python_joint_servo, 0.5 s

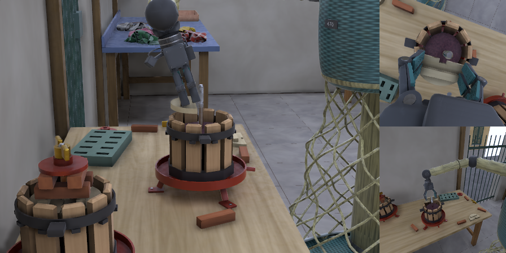R joints 94 16 78 80 -66 -82 -97, 761 101 999, -28 12 -95, 38 92 0, 87. Torso joints 719. Base. Camera 1420 1437 1363, -42 -86 -29, -90 44 0
arm.servo_j([1.648, 0.282, 1.357, 1.398, -1.150, -1.426, -1.699])
arm.gripper.move(0.087)
torso.move(0.719)
base.move(0.000, 0.000, 0.000)

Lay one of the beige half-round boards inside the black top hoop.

arm.servo_j([1.641, 0.282, 1.360, 1.397, -1.155, -1.423, -1.699])
arm.gripper.move(0.077)
